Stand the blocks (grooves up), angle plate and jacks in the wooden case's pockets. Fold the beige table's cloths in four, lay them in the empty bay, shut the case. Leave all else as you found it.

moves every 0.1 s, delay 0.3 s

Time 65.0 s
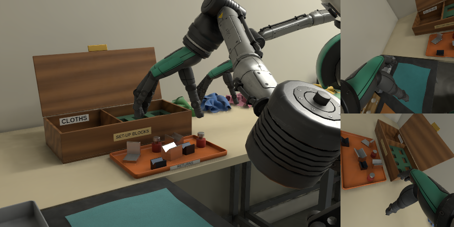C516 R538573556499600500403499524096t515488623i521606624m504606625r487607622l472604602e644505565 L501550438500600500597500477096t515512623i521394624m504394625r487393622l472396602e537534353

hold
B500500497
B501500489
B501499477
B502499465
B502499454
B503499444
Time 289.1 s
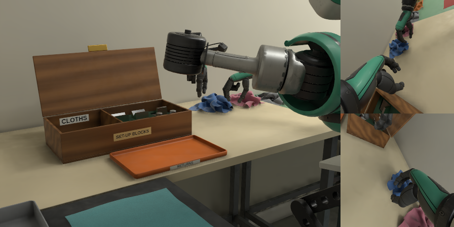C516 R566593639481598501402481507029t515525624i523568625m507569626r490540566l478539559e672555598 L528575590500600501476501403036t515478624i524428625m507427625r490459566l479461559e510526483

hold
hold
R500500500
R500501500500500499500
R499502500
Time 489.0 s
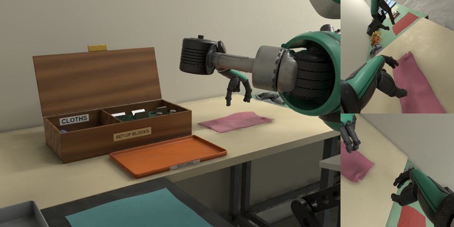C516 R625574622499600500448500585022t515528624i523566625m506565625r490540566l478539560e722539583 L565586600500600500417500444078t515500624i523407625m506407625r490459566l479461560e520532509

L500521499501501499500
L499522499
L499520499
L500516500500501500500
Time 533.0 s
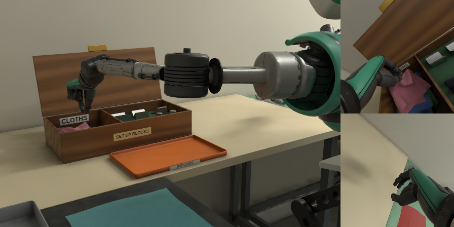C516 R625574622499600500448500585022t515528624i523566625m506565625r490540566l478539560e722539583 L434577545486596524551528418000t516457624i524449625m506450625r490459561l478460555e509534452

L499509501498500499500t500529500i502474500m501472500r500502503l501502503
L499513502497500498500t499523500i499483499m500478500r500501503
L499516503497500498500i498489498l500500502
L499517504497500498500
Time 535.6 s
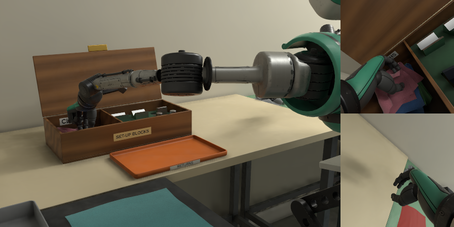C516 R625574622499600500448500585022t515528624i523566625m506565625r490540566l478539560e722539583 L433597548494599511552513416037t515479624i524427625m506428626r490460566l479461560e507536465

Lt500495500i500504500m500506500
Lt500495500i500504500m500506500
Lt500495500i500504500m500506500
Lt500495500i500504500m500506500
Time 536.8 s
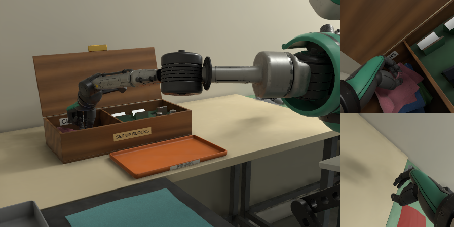C516 R625574622499600500448500585022t515528624i523566625m506565625r490540566l478539560e722539583 L433597548494599510552512415007t516465625i524441625m506446626r490460566l479461560e507536466

L500500500i499506500
Li499507499
L500501501t500491497i499504498m500506497
Lt501484495i498506497m500509495r500500498l500500498
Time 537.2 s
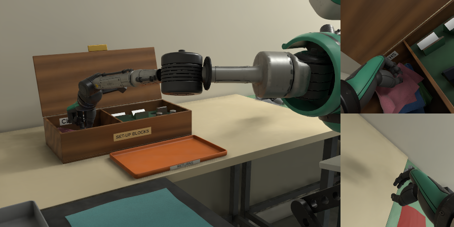C516 R625574622499600500448500585022t515528624i523566625m506565625r490540566l478539560e722539583 L433597548494599510552512415003t515464626i525445626m507447628r490460566l479461560e507536466

Lt502478493i498507497m499512495r500500497
Lt502477492m498512494l501500497
Li498506497r500500497
Li498506497r500500497l501499497
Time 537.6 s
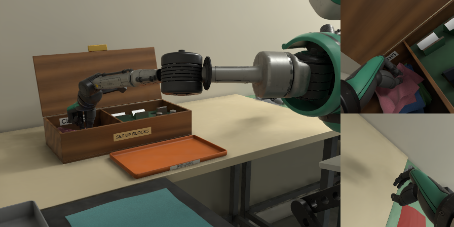C516 R625574622499600500448500585022t515528624i523566625m506565625r490540566l478539560e722539583 L433597548494599510552512415001t514465626i524450626m507448627r490460565l479461560e507536466

L500499499
L500498499r500500497l500500498
L500495499i498506497l500500498
L500492500i498506497r499500497l500500498
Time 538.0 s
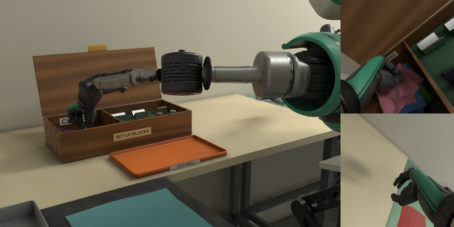C516 R625574622499600500448500585022t515528624i523566625m506565625r490540566l478539560e722539583 L433597548494599510552512415000t514465626i523451625m505449627r491460562l479461556e507536466

L500488500i498506497l500499498
L501485500r500499498l500499498
L501483499
L500483499l500499499
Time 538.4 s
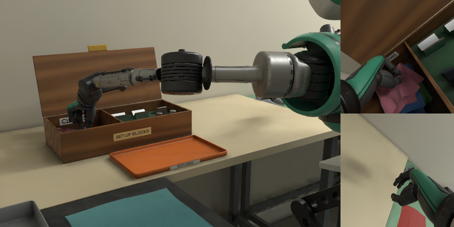C516 R625574622499600500448500585022t515528624i523566625m506565625r490540566l478539560e722539583 L433596548494599510552512415000t514465626i523451625m505449627r490460559l479460553e507536465

L500483499r499499499
L500483498
L500483498500500499500r499498499
L500484497
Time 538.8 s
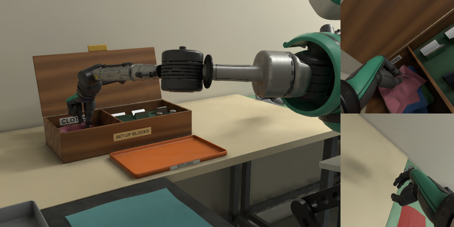C516 R625574622499600500448500585022t515528624i523566625m506565625r490540566l478539560e722539583 L433590548494599510552512415000t514465626i523451625m505449627r491459557l479459552e507534464

L500483498
L500483497
L500483497
L500483497
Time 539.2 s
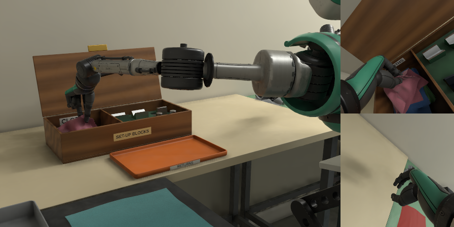C516 R625574622499600500448500585022t515528624i523566625m506565625r490540566l478539560e722539583 L433583547495599510552511416000t514465626i523451625m505449627r490457556l478459551e508533463

L500484497e500492499
L500484497499500499500
L500485498
L501487499
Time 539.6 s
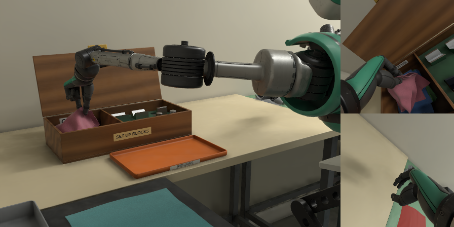C516 R625574622499600500448500585022t515528624i523566625m506565625r490540566l478539560e722539583 L433577546495599510552511416000t514465626i523451625m505449627r490457556l478459551e508531462

L500492498
L500495498
L500497499
hold
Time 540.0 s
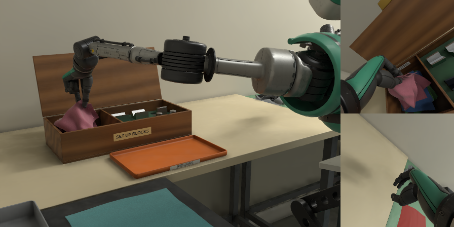C516 R625574622499600500448500585022t515528624i523566625m506565625r490540566l478539560e722539583 L433571545495599509552510415000t514465626i523451625m505449627r490457556l478459551e508528462

hold
hold
hold
hold
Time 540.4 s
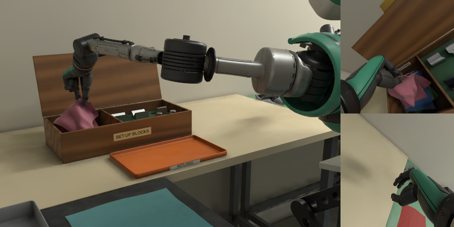C516 R625574622499600500448500585022t515528624i523566625m506565625r490540566l478539560e722539583 L433569544495599509552510415000t514465626i523451625m505449627r490457556l478459551e508528462

hold
hold
hold
hold
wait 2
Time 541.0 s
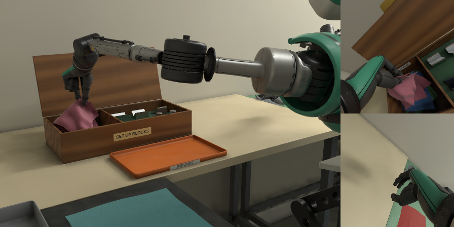C516 R625574622499600500448500585022t515528624i523566625m506565625r490540566l478539560e722539583 L433569544495599509552510415000t514465626i523451625m505449627r490457556l478459551e508528462

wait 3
Rt500496500i500504500m500505500 L500496499
R499499500500500501500t500493500i500507500m500507500 L501492499
R498498500499500502500t500494500 L501484497
R498498500498500503500 L502478496499500500500
R497497501498500504500 L503469495499500499500
R496496501497500504500 L504462495
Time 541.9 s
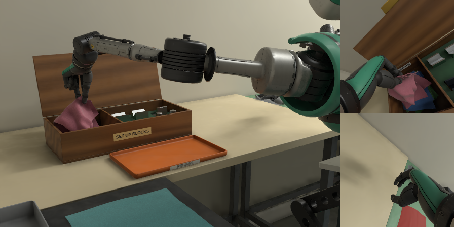C516 R625574622498600500448499585032t515523624i523570625m506570625r490540566l478539560e722539583 L433567544495599509552510415000t514465626i523451625m505449627r490457556l478459551e508528462

R495496501497500504500 L504458494499500499500
R495496501497500505500 L504458494
R495497501497500505500 L506459492498500499500e504482505
R496497501497500505500 L508460491498501499500
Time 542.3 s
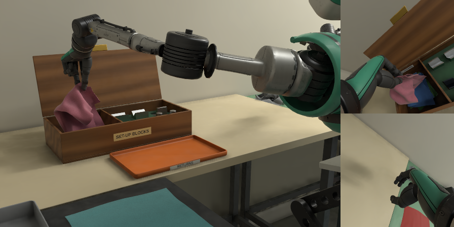C516 R623573622493600496448500585036t515522624i524572625m506572625r490540566l478539560e722539583 L434555542496600508553509415000t514465626i523451625m505449627r490457556l478459551e509525462

R495496501497500505500 L511460490498501499500
R496496501497500505500 L513463489497500498500
R495496501497500505500 L516464488497500498500
R495496501498500505500 L518467488497500498500
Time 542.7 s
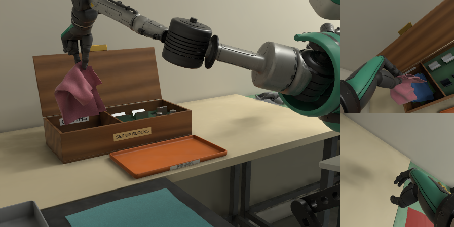C516 R621572622486599492448500585036t515522624i524572625m506572625r490540566l478539560e722539583 L436538539497600506552507415000t514465626i523451625m505449627r490457556l478459551e510518464

R495496501498500505500 L522470489498500498500
R495496500497500505500 L525475492498500498500
R495497500497500505500 L529480497e504494486
R495497501497500505500 L532485501499500498500
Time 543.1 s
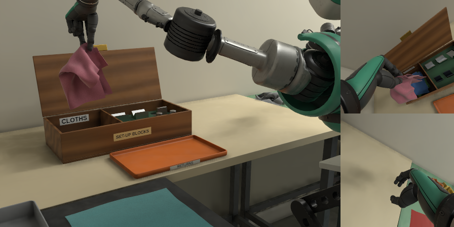C516 R618570623480597488448499585036t515522624i523572625m506572625r490540566l478539560e722539583 L443524534499600503553503415000t514465626i523451625m505449627r490457556l478459551e512514463

R496497501497500504500 L536491505
R496497501497500504500 L539495509500501498500
R495497501497500505500 L540498511
R495497501497500505500 L540498512501500498500
